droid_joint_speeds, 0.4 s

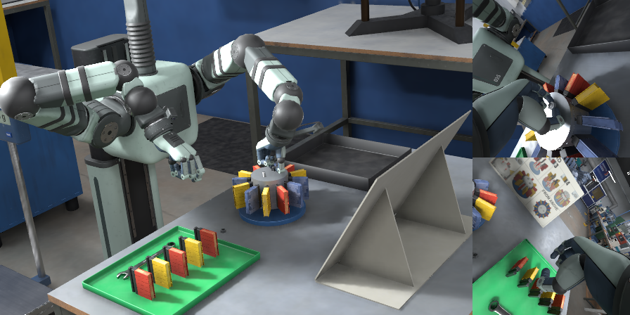R joints 161 60 49 132 71 -3 -22, 428 -274 181, 2 1 -100, 100 -3 2, 13, tips 14 21 90, 14 58 91, 5 36 62, -8 34 55. L joints 122 -17 22 57 -27 -103 -144, 460 4 103, -1 1 -100, 93 -37 -1, 5, tips 15 -27 91, 15 -52 93, 5 -36 62, -8 -33 56. Torso joints 596. Base. Camera 1416 -1276 784, -60 71 -37, 79 61 -9

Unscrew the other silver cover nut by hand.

[0.00, 0.00, 0.00, 0.00, 0.00, 0.00, 0.00, 0.83, 0.000, 0.000, 0.000, 0.000, 0.000, 0.000, 0.000, 0.000, 0.000, 0.000, 0.000, 0.000, 0.02, 0.38, 0.31, 0.27, 0.48, 0.40, 0.59, 0.98, 0.000, -0.009, 0.000, -0.002, -0.011, -0.002, 0.000, 0.000, 0.000, 0.000, 0.000, 0.000, 0.000, 0.000, 0.000, 0.000]
